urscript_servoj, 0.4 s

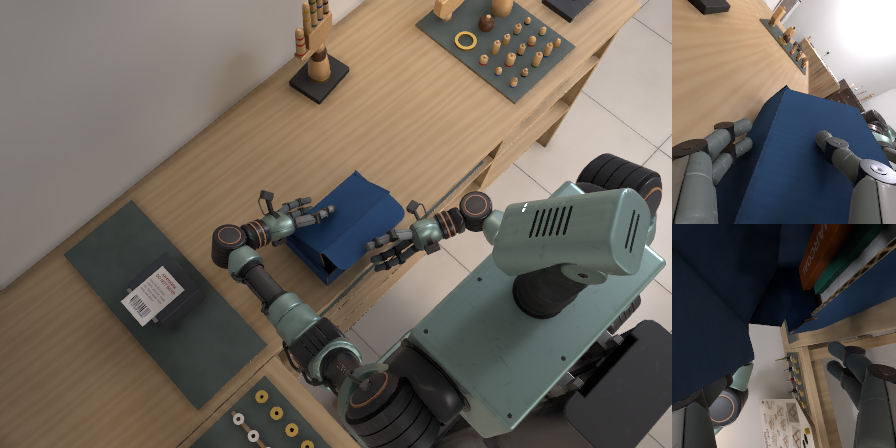R joints -28 0 108 82 -67 88, 341 -23 103, 37 91 -19, -14 -14 -98, 96, tips 0 -57 146, 12 56 147, -12 56 147. L joints 26 -3 54 64 -92 35, 514 -10 85, -14 -92 -37, -71 -17 68, 70, tips 0 44 146, 12 -43 147, -12 -43 147. Torso joints 781. Base. Camera 66 337 1402, 28 -25 -93, -68 -73 -1
servoj([-0.4847, -0.0085, 1.8772, 1.4362, -1.1620, 1.5292]) # right
rq_move(61) # right
set_thumb([0.000, -0.057, 0.146]) # right
set_index([0.012, 0.056, 0.147]) # right
set_middle([-0.012, 0.056, 0.147]) # right
servoj([0.4600, -0.0600, 0.9357, 1.1244, -1.6072, 0.6168]) # left
rq_move(114) # left
set_thumb([0.000, 0.044, 0.146]) # left
set_index([0.012, -0.043, 0.147]) # left
set_middle([-0.012, -0.043, 0.147]) # left
set_torso([0.781])
set_base([0.000, 0.000, 0.0000])

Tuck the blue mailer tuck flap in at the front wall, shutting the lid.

servoj([-0.5136, 0.0165, 1.9039, 1.4622, -1.1052, 1.5279]) # right
rq_move(45) # right
set_thumb([0.000, -0.062, 0.145]) # right
set_index([0.012, 0.060, 0.147]) # right
set_middle([-0.012, 0.060, 0.146]) # right
servoj([0.4590, -0.0608, 0.9368, 1.1229, -1.6063, 0.6149]) # left
rq_move(115) # left
set_thumb([0.000, 0.043, 0.146]) # left
set_middle([-0.012, -0.044, 0.147]) # left
